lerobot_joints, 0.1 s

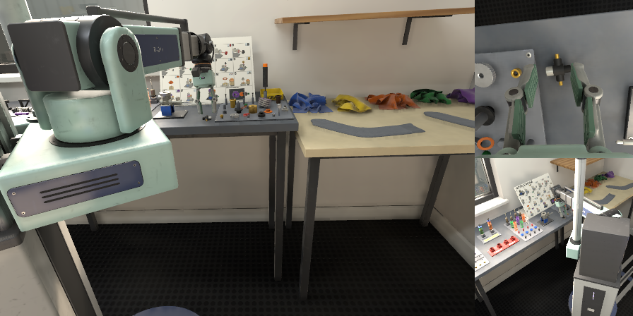R joints -51 88 62 62 -7 -105 -8, 398 382 890, -10 -31 -95, -85 52 -8, 39. Torso joints 639. Base. Camera 68 -543 1161, 39 81 -44, 89 -45 -5
{"j1.pos": -50.7, "j2.pos": 87.6, "j3.pos": 62.3, "j4.pos": 62.3, "j5.pos": -6.9, "j6.pos": -105.1, "j7.pos": -7.8, "grip.pos": 41, "t1.pos": 639.2, "forward.pos": 0.0, "left.pos": 0.0, "turn_left.pos": 0.0}

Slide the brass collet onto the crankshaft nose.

{"j1.pos": -51.7, "j2.pos": 88.6, "j3.pos": 52.3, "j4.pos": 52.3, "j5.pos": -12.4, "j6.pos": -100.8, "j7.pos": 12.9, "grip.pos": 25, "t1.pos": 639.2, "forward.pos": 0.0, "left.pos": 0.0, "turn_left.pos": 0.0}
